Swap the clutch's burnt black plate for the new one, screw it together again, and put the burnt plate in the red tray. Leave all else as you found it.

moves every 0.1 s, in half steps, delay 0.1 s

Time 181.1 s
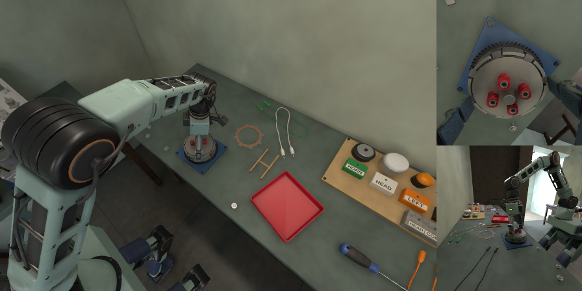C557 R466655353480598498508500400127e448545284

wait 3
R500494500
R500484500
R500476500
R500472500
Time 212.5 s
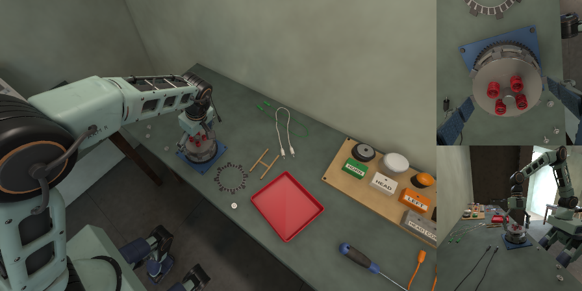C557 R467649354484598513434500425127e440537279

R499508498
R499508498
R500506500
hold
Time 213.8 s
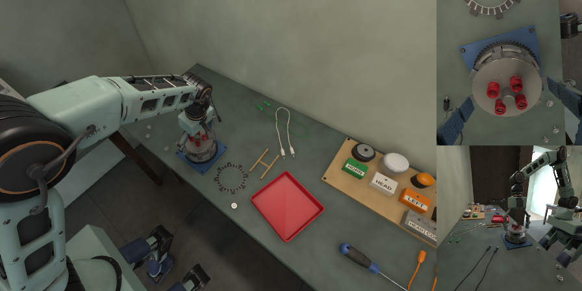C557 R467648354484598513434500425127e440537279

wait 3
R500504500
R500506500
R499508498
R499508498
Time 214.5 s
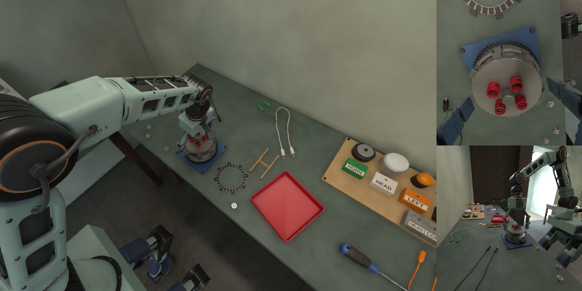C557 R467649354484598513434500425127e440537279

R500508500
R501508502
hold
R500502500
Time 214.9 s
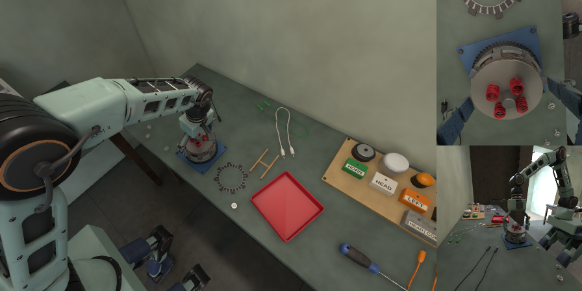C557 R467651354484598513434500425127e441538279

hold
hold
R500494500
R500488500
R500484500
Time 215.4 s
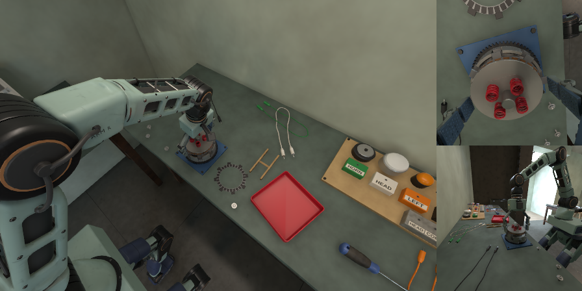C557 R467651354484598513434500425127e441537279

R500486500
R500492500
hold
hold
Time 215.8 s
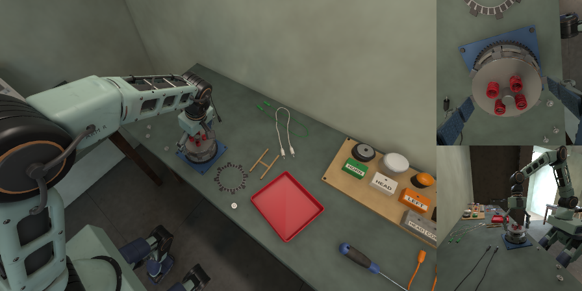C557 R467648354484598513434500425127e440537279

R499498498500498500500
R499498498500496500500
R499500498500496500500
R500504500500496500500
R500508500
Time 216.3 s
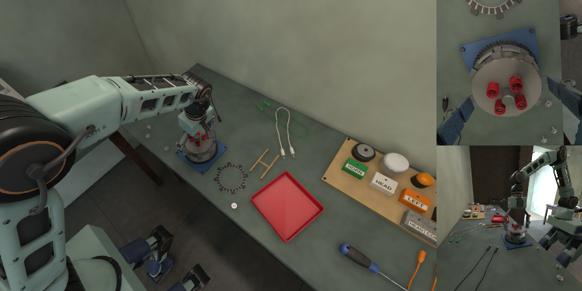C557 R467648353484598513436500423127e440537279

R500508500
R500508500
R500508500
R500508500
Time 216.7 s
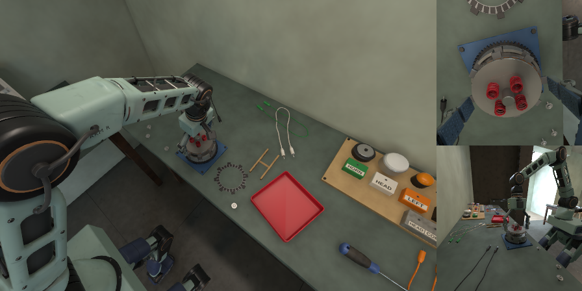C557 R467650354484598513437500422127e441537279

hold
hold
hold
R500494500
R500488500
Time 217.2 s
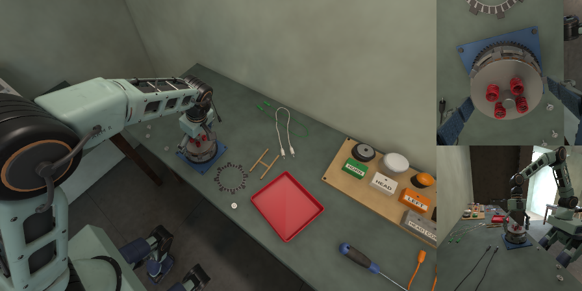C557 R467651354484598513437500422127e441538280

R500486500
R500488500
R500492500
hold
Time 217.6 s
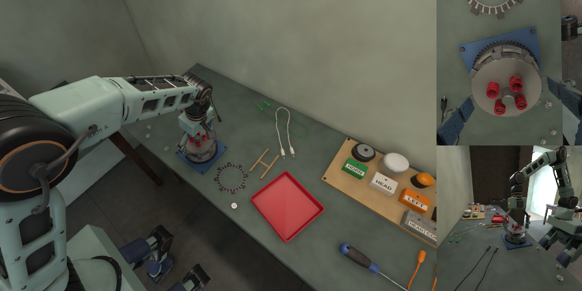C557 R467649353484598513437500422127e440537279

R500498500
hold
hold
R500498500502506499500
R500500500502510499500
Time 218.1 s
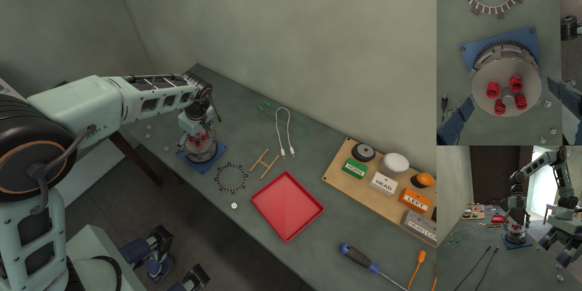C557 R467648354484598513436500423127e440537279

R500504500500508500500
R500506500
R500508500
R500508500
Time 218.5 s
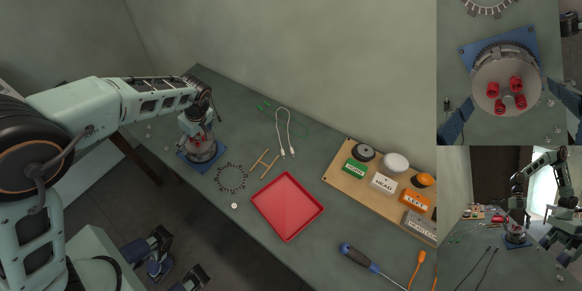C557 R467649354485598514433500426127e440537279

R500508500
R500508500
hold
hold
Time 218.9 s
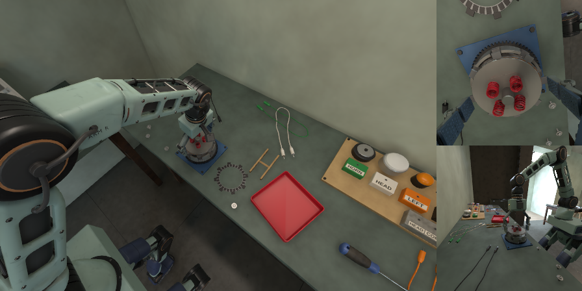C557 R467651354485598514433500426127e440537279

hold
hold
R501498502
hold
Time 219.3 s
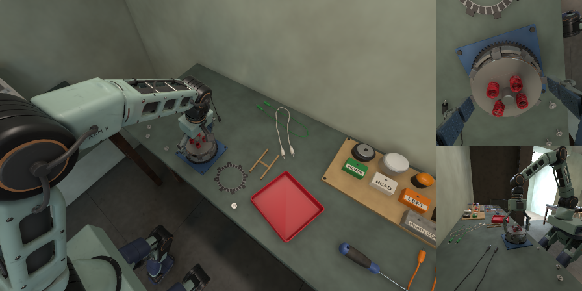C557 R467651354485598514433500426127e440537279

R498498501
hold
R497498499
R498500497
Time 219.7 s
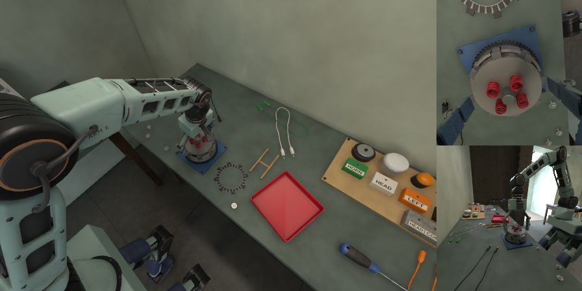C557 R467651354485598514433500426127e440537279

hold
R501498497
R502498496
hold
